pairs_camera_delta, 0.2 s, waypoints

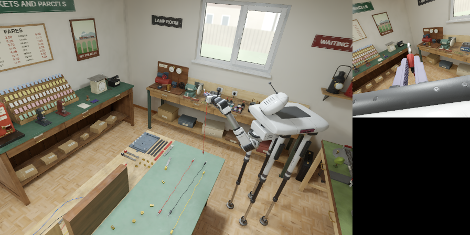R 243 -190 1611, -40 -43 81, 92 -16 37, 14. Base. Camera 1431, 6 -85 -52

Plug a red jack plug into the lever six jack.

position x=-1 y=+0 z=+0 grip=-14 | base forward=-15 left=-26 turn_left=-1.2
